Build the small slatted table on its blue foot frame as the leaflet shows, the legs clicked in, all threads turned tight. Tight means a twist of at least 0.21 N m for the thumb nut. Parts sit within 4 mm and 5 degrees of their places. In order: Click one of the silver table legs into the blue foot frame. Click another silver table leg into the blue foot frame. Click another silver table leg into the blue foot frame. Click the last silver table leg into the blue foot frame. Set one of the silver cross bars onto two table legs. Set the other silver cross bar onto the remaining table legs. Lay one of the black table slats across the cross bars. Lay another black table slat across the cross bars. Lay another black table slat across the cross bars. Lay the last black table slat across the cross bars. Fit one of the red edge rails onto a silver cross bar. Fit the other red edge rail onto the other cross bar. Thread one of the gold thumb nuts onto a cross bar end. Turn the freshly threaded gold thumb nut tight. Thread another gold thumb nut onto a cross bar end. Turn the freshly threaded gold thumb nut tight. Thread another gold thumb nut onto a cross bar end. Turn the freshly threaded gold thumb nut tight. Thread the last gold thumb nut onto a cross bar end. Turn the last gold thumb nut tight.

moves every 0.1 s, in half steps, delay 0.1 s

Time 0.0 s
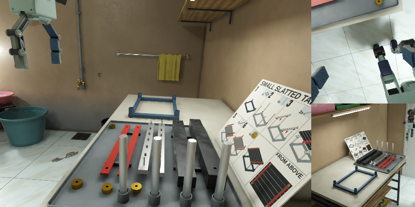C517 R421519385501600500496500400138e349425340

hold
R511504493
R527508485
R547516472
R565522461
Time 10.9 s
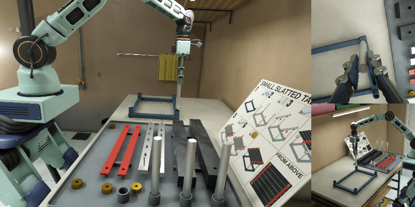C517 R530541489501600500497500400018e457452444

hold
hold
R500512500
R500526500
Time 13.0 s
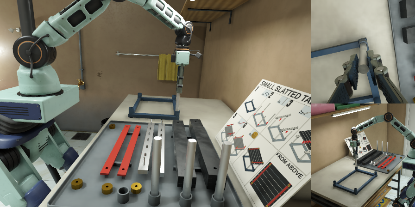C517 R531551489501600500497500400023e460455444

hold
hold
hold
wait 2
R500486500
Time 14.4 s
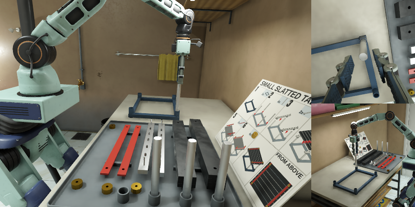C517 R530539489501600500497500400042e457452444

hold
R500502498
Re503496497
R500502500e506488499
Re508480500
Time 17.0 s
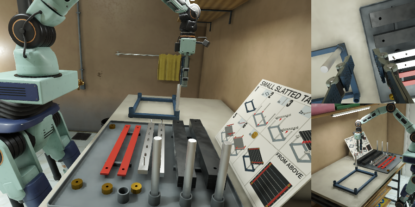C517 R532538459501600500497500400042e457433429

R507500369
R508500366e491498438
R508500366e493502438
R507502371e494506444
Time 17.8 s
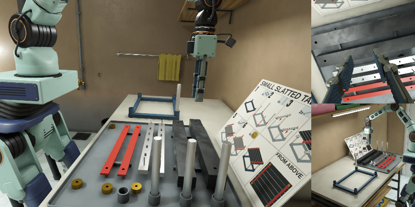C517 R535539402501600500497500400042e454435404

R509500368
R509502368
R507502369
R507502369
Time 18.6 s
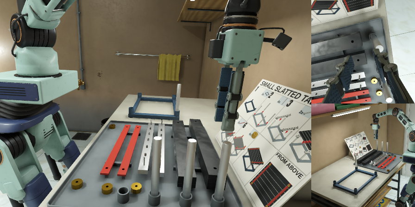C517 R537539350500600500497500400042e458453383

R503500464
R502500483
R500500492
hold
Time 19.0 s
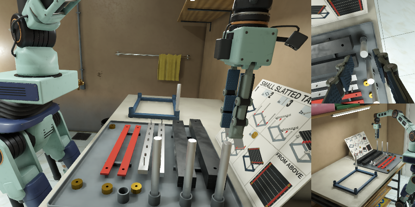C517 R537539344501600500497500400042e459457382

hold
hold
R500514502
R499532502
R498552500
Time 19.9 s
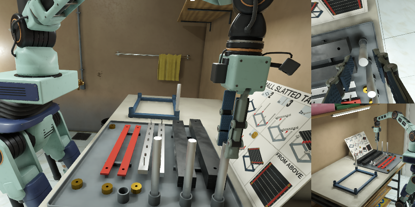C517 R537552345500600499497499400042e460461380

R500518498
hold
R500502500
R500500500500500500467
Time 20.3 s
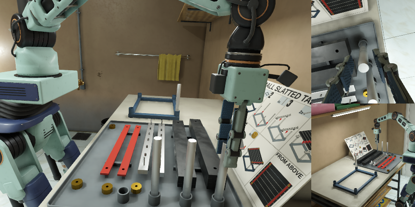C517 R537555344500600499497499400042e460462379

hold
hold
hold
hold
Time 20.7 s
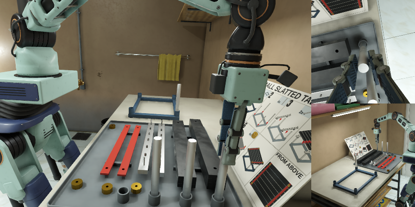C517 R537555344500600499497499400019e460462379

hold
hold
hold
R500480500
R500458500
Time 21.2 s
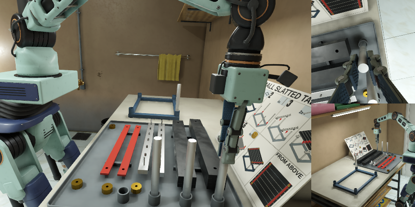C517 R537555344500600500497500400018e460462379

R500438500
R500432500
R500444502
R500462500
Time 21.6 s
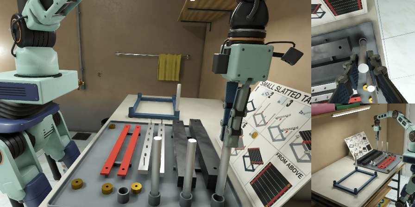C517 R537542344501600499497499400018e458457381

R500480500
R500492500
hold
hold
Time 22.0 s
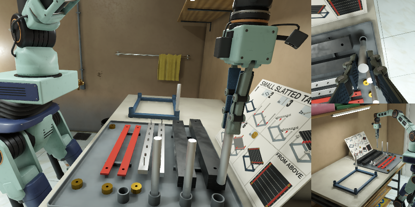C517 R537538345500600500497500400018e458457381

hold
B500505500
R500498500 B500513500
R500498502 B500521500
B500526500
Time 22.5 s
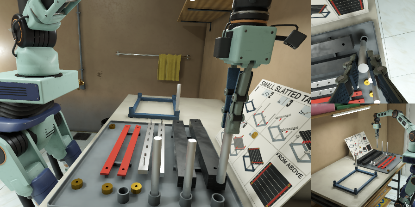C517 R537538348500600500497500400018e459457386

B500529500
B500528500
B500523500
B500515500
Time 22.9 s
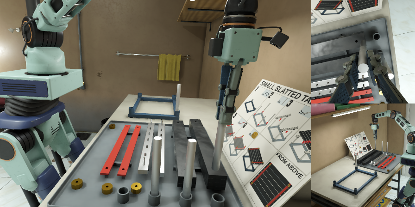C517 R538538360500600499497499400018e459457398

B500507500
hold
hold
hold
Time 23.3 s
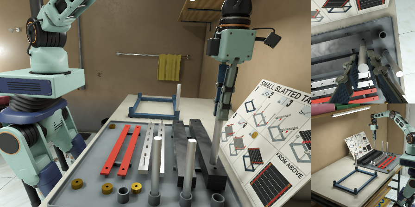C517 R538538363500600499497499400018e459457400

hold
R500480500
R499460502
R493452522
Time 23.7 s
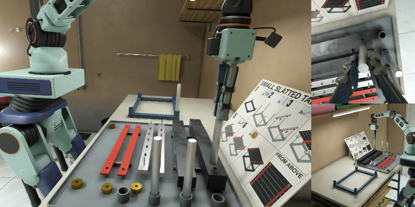C517 R538536363500600499497499400018e459455400

R487460547
R477476580
R467492609
R462502623
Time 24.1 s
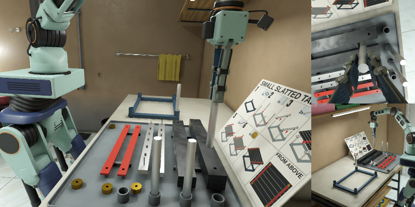C517 R535529376501600499497499400018e452441407

R462504623
R464504622
R464504622
R464504622
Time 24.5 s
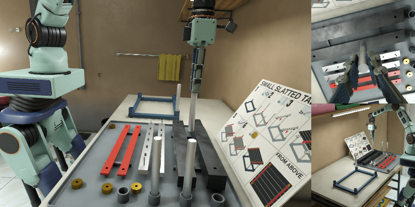C517 R527530403501600499497499400018e445428419

R462504621e475468541
R462502621
R464502622502500501500
R466504622
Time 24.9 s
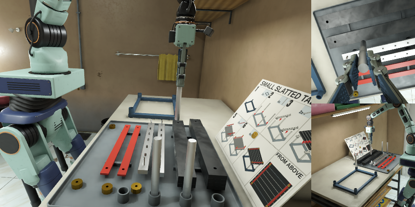C517 R519531429501600499497499400018e440421429

R464506620
R464504620
R464504620
R464504620
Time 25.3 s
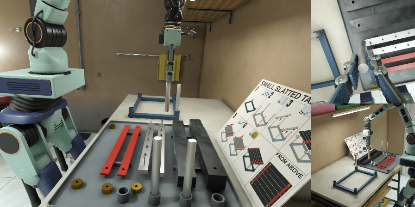C517 R512532452501600499497499400018e437419437

R462504623
R464504622
R464504622
R464504620e513508536
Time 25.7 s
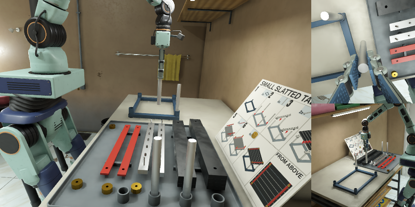C517 R504533482501600499497499400018e437418449

R464504622
R466506622
R466506620
R464506620
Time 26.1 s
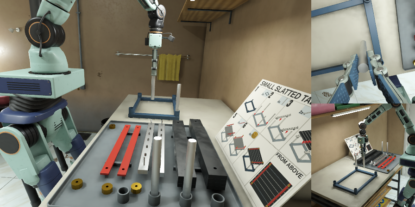C517 R496534509500600500497500400018e441421459

R464504622
R464504622
R464506622
R464506622
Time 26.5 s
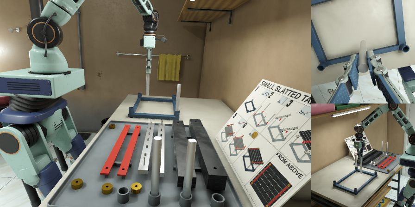C517 R488535536500600500497500400018e444427473

R464506622
R464506620e508548574
R467506615e506552573
R471506600
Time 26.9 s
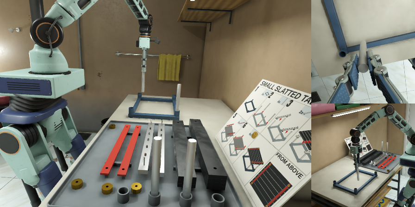C517 R481536562500600500497500400018e446438490

R473510583
R484516551
R494518524
R499514506
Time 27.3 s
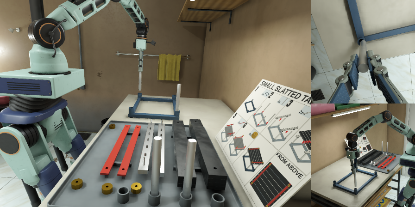C517 R476539577500600500497500400018e445445499

R500508502500500500500
hold
hold
hold
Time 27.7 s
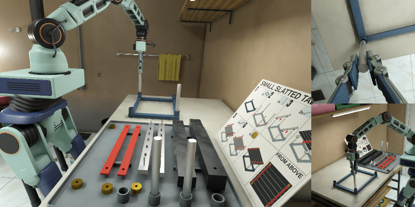C517 R476541578500600500497500400018e445445500

hold
hold
R500514498
R500526498
R500534498
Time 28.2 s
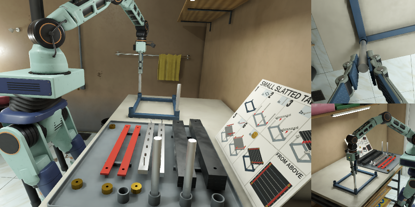C517 R476543578500600500497500400018e445446500

R500532498
R500534500
R500534500
R500530500
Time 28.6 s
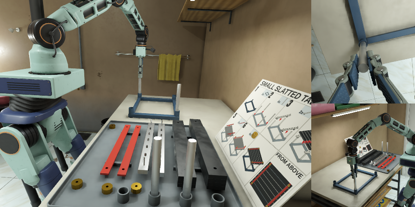C517 R476550578500600500497500400018e446448501

R500524498
R500524498500500500500
R500522498
R500506498
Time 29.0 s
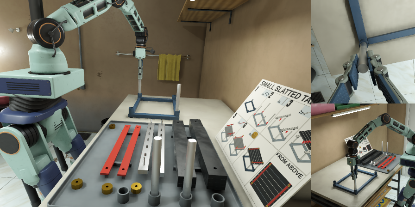C517 R476551578501600501497501400018e446449502

R500492498
R500490498
hold
hold
R502494500
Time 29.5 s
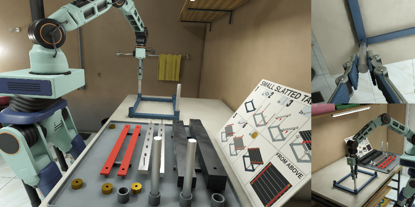C517 R476551578501600501497501400018e446448501

R502500500500500500524
hold
hold
hold
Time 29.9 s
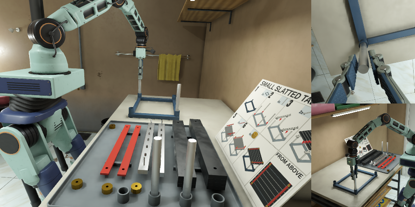C517 R476551578501600501497501400038e446449501

hold
hold
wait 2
R500482500
R500464500
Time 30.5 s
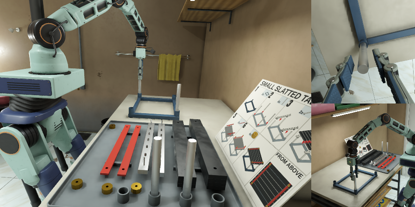C517 R476551577500600500497500400042e446448501

R500452500
R501454496
R505460478
R509472452e504464458
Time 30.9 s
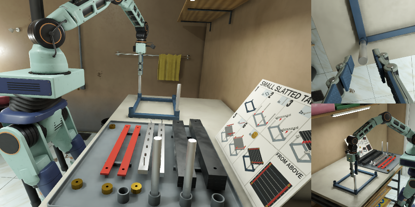C517 R476541577501600501497501400042e444443498

R513486419e505452437
R518496390e499442422
R519498376e494444417
R520498372e490448418
